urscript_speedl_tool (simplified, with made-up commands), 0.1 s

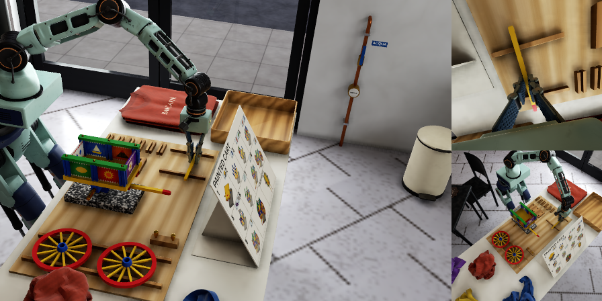R -39 1034 1440, 0 100 0, -98 0 20, 8. Base. Camera 1070, 4 57 82, 100 -7 0

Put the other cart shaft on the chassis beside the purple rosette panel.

speedl(in_tool([0.021, -0.007, -0.029, 0.00, 0.00, 0.00]), a=5)
rq_move(255)
set_base([0.000, 0.000, 0.00])
